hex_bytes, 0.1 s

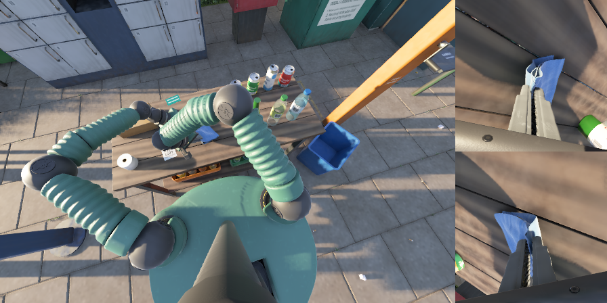R -148 709 347, 31 84 44, -66 53 -53, 7. L -202 707 411, 50 84 21, 66 -53 53, 4. Base. Camera 1600, 0 93 36, 100 0 0

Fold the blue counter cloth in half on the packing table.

8028EE7FC800800800F3D8037128047F47FF7FEFFF800800800
